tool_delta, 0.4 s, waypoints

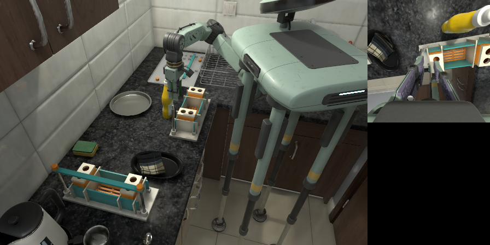R -40 684 986, -1 100 -1, 43 1 90, 23. Base. Camera 907, 0 65 76, 100 0 0

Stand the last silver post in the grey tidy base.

R539657495500500500500 B500500500
